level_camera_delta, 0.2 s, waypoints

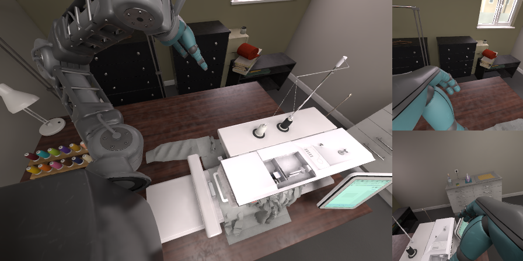R 356 153 -44, -4 69 73, 100 1 4, 96, tips 15 -12 123, 21 106 124, 4 106 125, -13 107 122. L 8 197 404, 56 82 11, 27 -5 -96, 80, tips 15 1 124, 24 -91 125, 6 -95 125, -10 -40 66. Base. Camera 846, 0 82 57, 100 0 0

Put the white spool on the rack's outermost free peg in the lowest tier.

R500500500 L576541487502509495470t500484500i500511500m500515500r500500500
